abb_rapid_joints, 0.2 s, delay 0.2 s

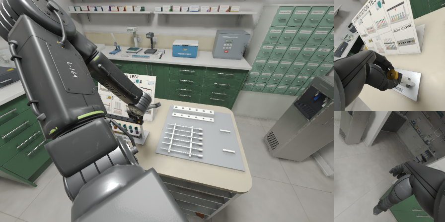R joints 4 123 5 133 83 -64 82, 416 -340 1177, 0 0 -100, 88 -48 0, 81, tips 13 -10 103, 18 89 104, 3 90 105, -11 90 102, -24 88 86. L joints 6 132 -49 139 54 -57 142, 251 507 1017, 0 0 -100, -5 -100 0, 21, tips 12 -22 105, 20 -56 105, 5 -55 105, -8 -34 55, -18 -32 49. Torso joints 784. Base. Head 54 41. Camera 102 68 1463, 45 61 -65, 80 -59 0
T_ROB_R: MoveAbsJ [4.3,123.5,5.2,133.3,83.0,-64.3,81.9], vmax, fine, tool0;
T_ROB_R: g_MoveTo 80.6;
T_ROB_R: Set_thumb [12.6,-10.4,103.3];
T_ROB_R: Set_index [17.7,89.0,104.3];
T_ROB_R: Set_middle [3.3,89.6,105.3];
T_ROB_R: Set_ring [-10.5,89.9,102.2];
T_ROB_R: Set_little [-23.6,87.9,85.7];
T_ROB_L: MoveAbsJ [5.5,132.3,-49.5,139.2,54.4,-56.9,141.6], vmax, fine, tool0;
T_ROB_L: g_MoveTo 20.8;
T_ROB_L: Set_thumb [12.3,-22.2,104.7];
T_ROB_L: Set_index [19.7,-55.9,105.5];
T_ROB_L: Set_middle [5.1,-55.4,104.8];
T_ROB_L: Set_ring [-8.0,-33.7,55.1];
T_ROB_L: Set_little [-17.6,-32.5,49.5];
Set_torso [783.9];
Set_base [0.0,0.0,0.0];
Set_head [53.5,40.9];

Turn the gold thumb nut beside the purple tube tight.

T_ROB_R: MoveAbsJ [4.2,123.5,5.3,133.2,83.0,-64.3,82.0], vmax, fine, tool0;
T_ROB_L: MoveAbsJ [8.5,134.3,-55.9,140.6,42.7,-49.0,136.4], vmax, fine, tool0;
T_ROB_L: g_MoveTo 3.4;
T_ROB_L: Set_thumb [14.9,-47.6,94.9];
T_ROB_L: Set_index [18.7,-43.4,100.9];
T_ROB_L: Set_middle [4.7,-45.6,100.4];
T_ROB_L: Set_ring [-8.0,-33.7,51.7];
T_ROB_L: Set_little [-16.7,-32.8,46.6];
Set_base [-0.1,0.0,0.0];
